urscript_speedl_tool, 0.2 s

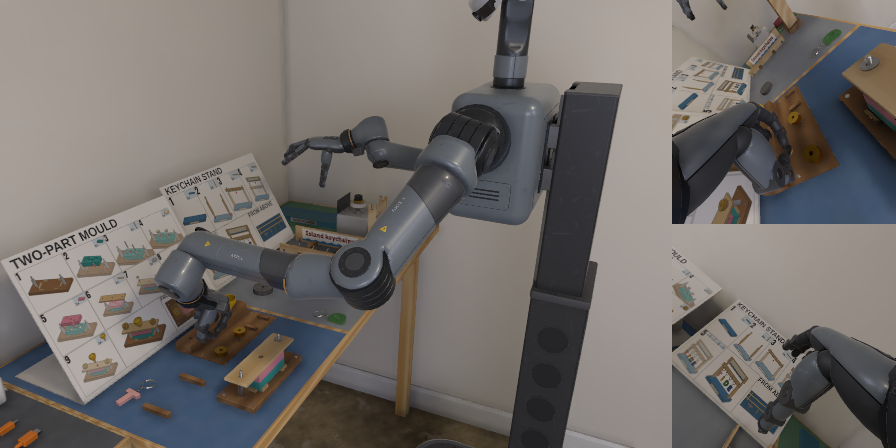R -84 410 1461, -49 86 11, -84 -50 19, 96, tips 17 -13 122, 29 106 123, 6 107 125, -18 107 121. L -262 644 1003, -12 99 6, -30 2 -95, 4, tips 17 -31 107, 25 -58 109, 6 -45 65, -13 -42 58. Camera 682, 0 36 93, 100 -1 0

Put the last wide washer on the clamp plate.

speedl(in_tool([0.001, 0.001, 0.000, 0.00, 0.00, 0.00]), a=5) # right
rq_move(0) # right
set_thumb([0.000, 0.000, 0.000]) # right
set_index([0.000, 0.000, 0.000]) # right
set_middle([0.000, 0.000, 0.000]) # right
set_ring([0.000, 0.000, 0.000]) # right
speedl(in_tool([0.154, 0.179, -0.085, -0.13, -0.06, -1.18]), a=5) # left
rq_move(255) # left
set_thumb([0.000, 0.000, 0.000]) # left
set_index([0.000, 0.000, 0.000]) # left
set_middle([0.000, 0.000, 0.000]) # left
set_ring([0.000, 0.000, 0.000]) # left
